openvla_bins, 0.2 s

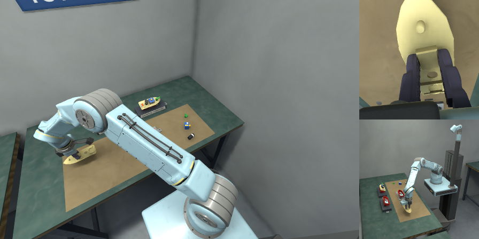R -492 178 707, -1 67 74, -55 -62 55, 21. Base. Camera 714, 0 -67 -74

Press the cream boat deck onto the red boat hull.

148 114 123 128 167 172 2 128 128 128
